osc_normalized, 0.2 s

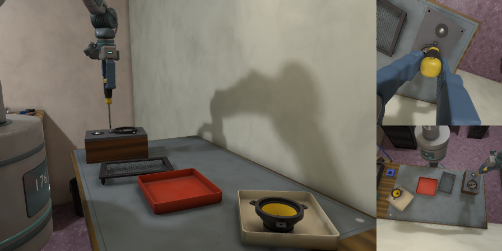R 277 537 1071, 0 0 -100, -29 96 0, 29. Base. Camera 365 -644 1140, 18 96 -19, 98 -19 -2

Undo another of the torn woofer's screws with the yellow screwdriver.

[0.006, 0.003, 0.052, -0.001, 0.001, -0.028, 1.00, 0.000, 0.000, 0.000]
